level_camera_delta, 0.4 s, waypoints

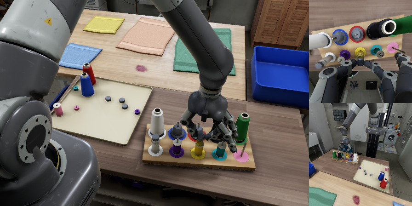R 154 673 582, -1 100 0, 96 1 -29, 20, tips 0 -23 176, 30 103 172, 0 20 178, -30 103 172. Base. Camera 1620, 0 68 73, 100 0 0

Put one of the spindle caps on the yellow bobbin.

R500506500500500500486t500504499m500495499r500501499 B500500500
